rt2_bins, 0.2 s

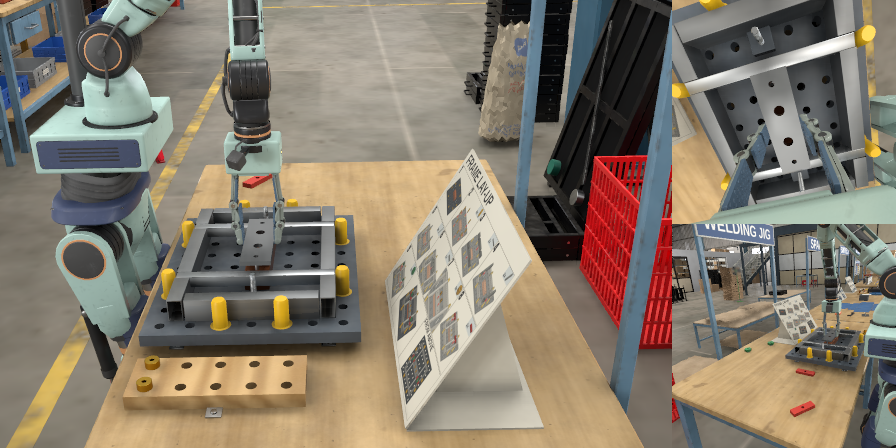R 324 -243 934, 0 0 -100, -100 0 0, 53. Base. Camera 465 -1492 1523, 0 91 -42, 100 -1 -2

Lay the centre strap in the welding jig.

0 129 128 125 128 128 128 178 128 128 128
